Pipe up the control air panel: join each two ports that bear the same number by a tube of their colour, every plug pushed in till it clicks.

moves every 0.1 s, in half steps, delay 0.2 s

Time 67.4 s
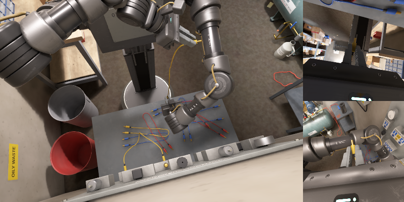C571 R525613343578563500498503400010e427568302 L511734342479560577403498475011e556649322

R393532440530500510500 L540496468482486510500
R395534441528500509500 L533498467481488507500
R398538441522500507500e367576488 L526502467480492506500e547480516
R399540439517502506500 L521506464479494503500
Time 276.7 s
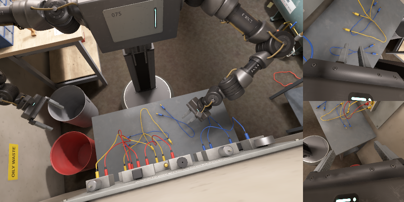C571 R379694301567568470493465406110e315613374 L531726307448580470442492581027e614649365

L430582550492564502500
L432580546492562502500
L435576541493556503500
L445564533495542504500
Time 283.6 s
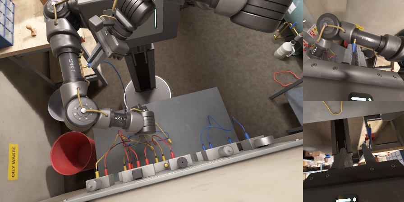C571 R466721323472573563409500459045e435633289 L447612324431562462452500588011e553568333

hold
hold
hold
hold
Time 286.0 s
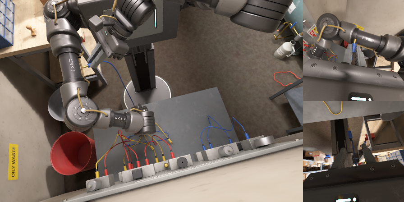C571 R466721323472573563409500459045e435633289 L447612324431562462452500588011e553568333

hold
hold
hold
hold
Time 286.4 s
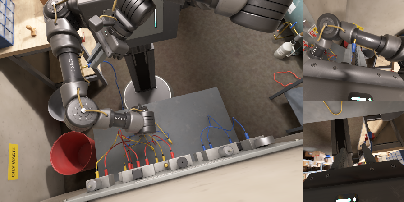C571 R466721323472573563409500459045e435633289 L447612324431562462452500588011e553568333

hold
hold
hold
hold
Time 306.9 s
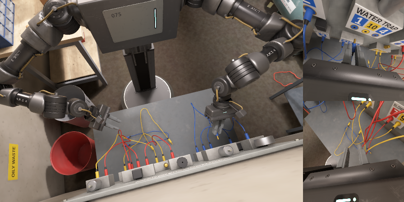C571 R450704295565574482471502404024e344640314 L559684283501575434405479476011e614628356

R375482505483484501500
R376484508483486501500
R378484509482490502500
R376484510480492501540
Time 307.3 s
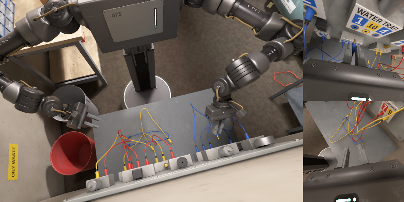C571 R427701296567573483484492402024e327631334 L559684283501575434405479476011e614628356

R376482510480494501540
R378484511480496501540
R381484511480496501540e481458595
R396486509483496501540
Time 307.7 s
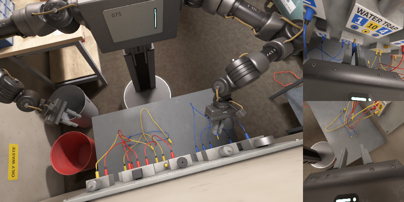C571 R403698298567571478490479403036e318621355 L559684283501575434405479476011e614628356

R415488507486496500540
R442494505491498499531
R470498502
hold
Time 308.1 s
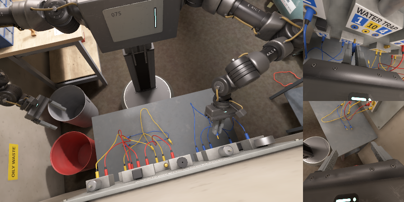C571 R381695300567568471493467406100e315614371 L559684283501575434405480476011e614627356

hold
hold
L513490487
L525484476
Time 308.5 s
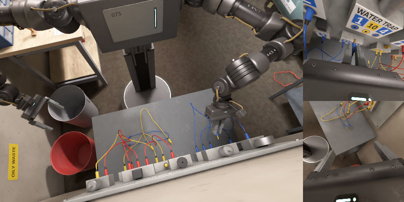C571 R379695300568567470493466406110e315613373 L559684283501575434405480476011e614627356

L527486470
R502498501 L516496472
L507500478
L503500485
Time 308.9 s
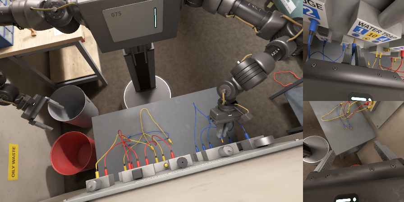C571 R379694300568567470493466406110e315613373 L563682279501575434405480476011e615627357

L504498486
L504500483
L507500478498498499500
L507500474496498499500
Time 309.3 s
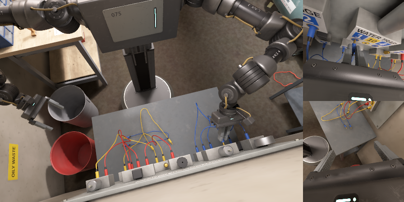C571 R379694301568567470493466406110e315613373 L564682276501575434405480476011e614627357

L511500469
L512500467494496498500
L512502460
L514502457491496499500
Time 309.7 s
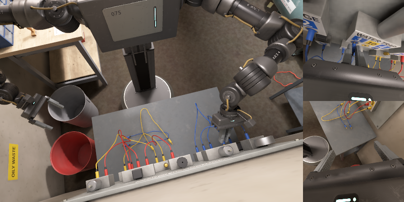C571 R379694301568567470493466406110e315613373 L564682274501575434405479476011e613628356

L512502463
R502504489 L513502461491496499500
L513502458
hold
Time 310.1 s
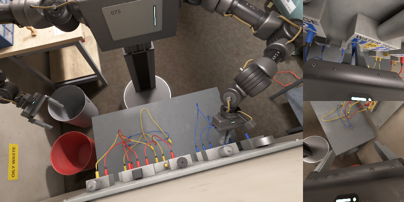C571 R379694302568567470493465406110e315613373 L564682273501575433405479476011e613629356

hold
L511502464
L508500477496498499500
L502500489497498501500
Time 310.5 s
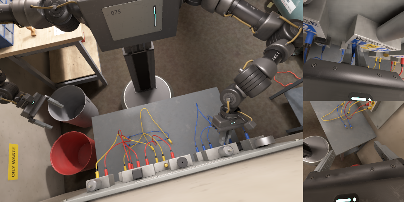C571 R378694302568567470493465406110e315613373 L564682273501575433405480475011e613629355

L499500497500500500500
R504502493 L498500506
hold
hold
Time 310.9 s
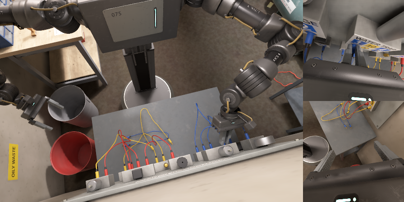C571 R379694300568567470493466406110e315613373 L564682273501575434405480475011e613628355

L497500505
L497500505502502501500
hold
hold
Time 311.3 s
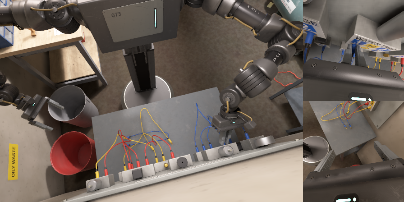C571 R379694300568567470493466406110e315613373 L564682273502574433405480475011e613628355

hold
L497500508502500501510
L497500508502500501508
hold
hold
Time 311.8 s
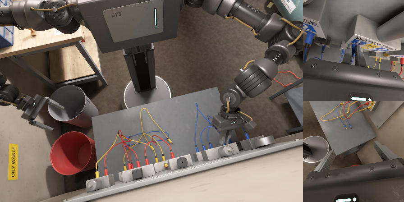C571 R379695300568567470493466406110e315613373 L564682273501574433405479476011e613628356

L501498503
hold
L497490508
L491472528501502498500
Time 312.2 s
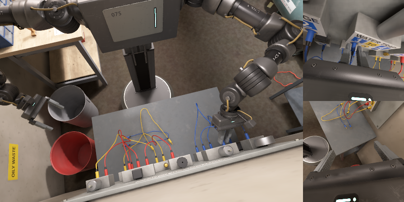C571 R379694301568567470493466406110e315613373 L564682274501575434405479476019e613628356

L469476537499506497500
L433508530501512496500e477494469
L405544514502516494508e458518444
L395566503500518493500e445534438
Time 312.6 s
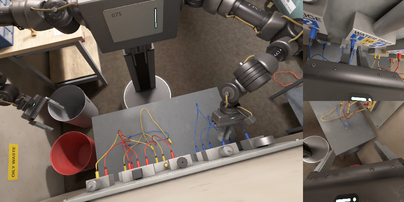C571 R379695300568567470493466406110e315613373 L563679276501575434405480476019e614626356

L399580501500516493500
L411588502502512494500
L422594506502506494500
L431600510502502494500
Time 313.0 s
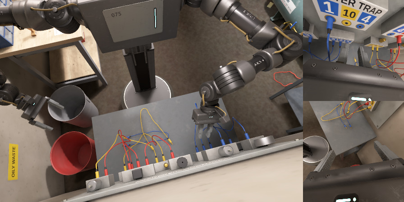C571 R379695301568567470493466406110e315613373 L546687280497575434402484486027e604631346

L437606512502498494500
L443610511503496495500e439576480
L449612509503494495500e439574487
L452614512502492494500e437572490
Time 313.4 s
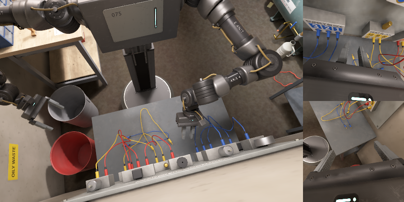C571 R379694301568567470493466406110e315613373 L530708281498576435401489489027e592645338

L454614516502488494500e434586502
L455612518502486494500e432592513
L456604524502480494500e428602527
L459594533501472491500e424614544
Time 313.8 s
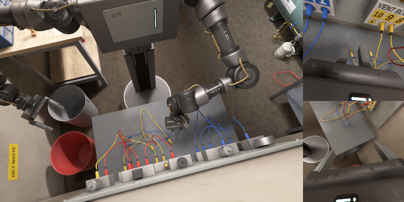C571 R379695300568567470493466406110e315613373 L521727283504577436401492485027e580660336

L470580535501468491500e425604549
L483566530500468493500
L493544515499476494500
L498522506
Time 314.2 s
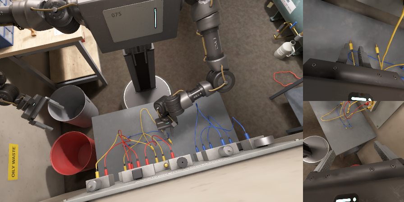C571 R379694300568567470493466406110e315613373 L513747288517577439405497470027e566680344

L502506501500496500500
hold
hold
L504516486500502500500
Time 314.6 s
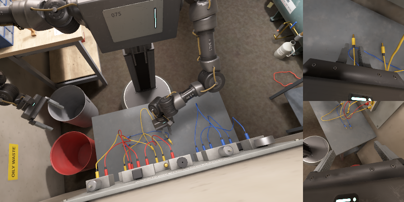C571 R379695300568567470493466406110e315613373 L511754291528576442409500458027e560685346

L511534472
L514542464500502500500
L512538470
L510524480
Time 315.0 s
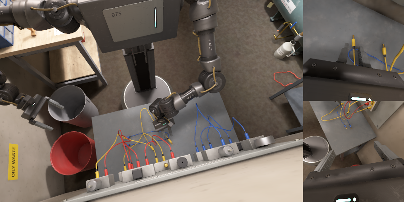C571 R379694301568567470493466406110e315613373 L512756289527577442409500458027e559683343

L507514490
hold
hold
hold
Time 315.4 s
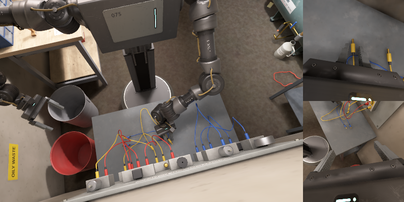C571 R379695300568567470493466406110e315613373 L514762284527577442409500458027e558680340

L501500498500500500474
hold
hold
hold
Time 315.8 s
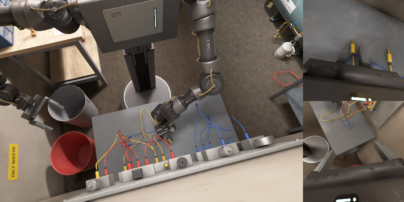C571 R379695300568567470493466406110e315613373 L514763283527577442409500459027e558680340

hold
hold
hold
hold
L496472509499502502500e513496502
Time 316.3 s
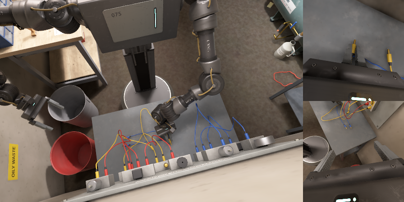C571 R379694300568567470493466406110e315613373 L514763283527577442409500459010e558680340

L488446518499506504500e529496507
L471436526497516512500
L456446531494526520500
L445450533492532523500
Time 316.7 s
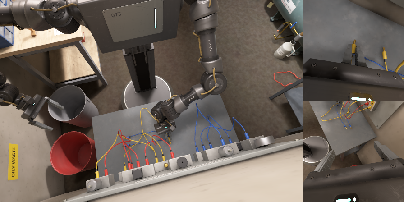C571 R379694300568567470493466406110e315613373 L513757285523577441408498461011e560679340

L440448533495536523500
L440436530495538518500e531432467
L440422526496540514500e525428466
L441406521495540511500e521430468
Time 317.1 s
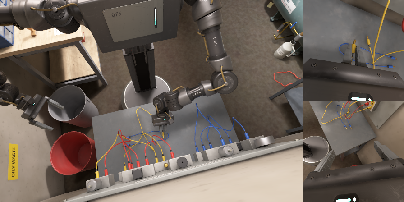C571 R379694300568567470493466406110e315613373 L503746292499576435403483481011e569671338

L440398518495542508500e517434473
L440390516494542506500e512434474
L442386515492540505500e506430473
L442384515492538505500e498424470
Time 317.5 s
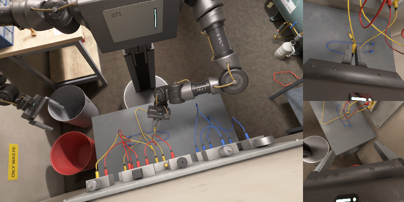C571 R379695300568567470493466406110e315613373 L491729296477573436403477508011e573658332

L442384515493538503500e493416467
L444382516493538503500e488408471
L446382517493536500500
L449384519493534500500
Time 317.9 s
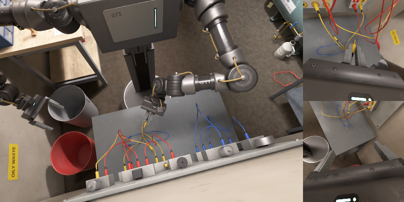C571 R379694300568567470493466406110e315613373 L481707299459569440409475534011e573644326

L448384521493534500500
L451384523493532500500e478392486
R501502503503502502500 L451382528491530499500
R502520508520514510500 L453382529491528496500
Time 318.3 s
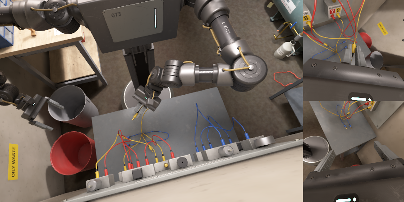C571 R379695300568567470493466406110e315613373 L471685303446566448419477555011e569626322

R503542514536528518500 L453384532491526496500
R507558519549534524500 L457384534491524496500
R514560519552534527460 L458388535489522495500e469388518
R536558521551532531460 L460386536489522495500e465386528
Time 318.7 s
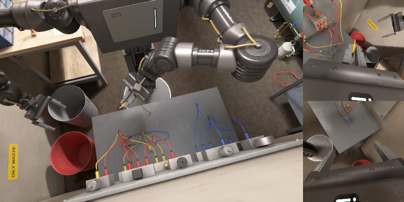C571 R379699302559576474484480403110e315614371 L462662309439564454430483570011e563604321

R561556520548530533460 L459384538487522494500
R581550522542526534500 L461384539487520494500
R595542519535520535460 L463384535488520497500
R602534516529516533465 L467386533489518498500
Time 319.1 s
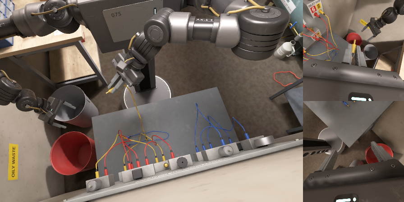C571 R387711306539592492465507407087e318621354 L454640316435563458441491580011e557583326

R604530515525512531500e618562336 L472390529489516498500
R604528515523512531500e638536339 L481408521492512497500
R604526515523510531500e659510343 L486426515496508499500
R604524515523510531500e674488358 L494456506
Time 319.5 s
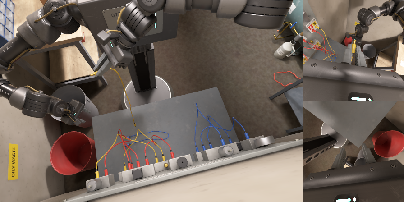C571 R406717309520598507453515413045e334635325 L448619322432562461450499586011e554567334

R607520515523510531500e685472377
R606518516523510531500e697464399
R607518519521512533500e706462422
R604514520522514536500e709468447
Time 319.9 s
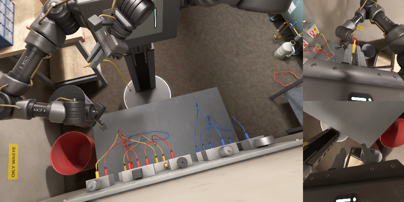C571 R426722312501598521444517419045e365634297 L446612324431562462452500588011e554562337

R602510523523516539500e701486473
R594500528525520542500e692494494
R587492535524524544500e676498512
R580486538521528545500e661500524
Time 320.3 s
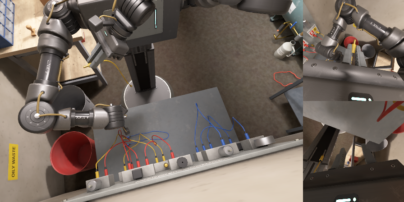C571 R446725315480591536433514427045e404628285 L447612324431562462452500588011e555562338

R578482538519528541500e639506533
R570486536515520529500e608514532 L499500502
R555490529509510515500e571512527
R531496518504504505500
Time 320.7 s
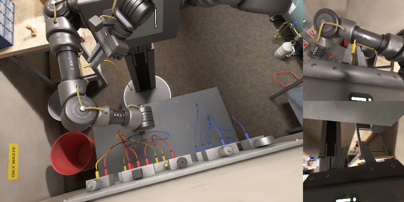C571 R461722322464576553419502442045e435628289 L447612324431562462452500588011e554562337

hold
R499500502
R498500499500500500500
hold
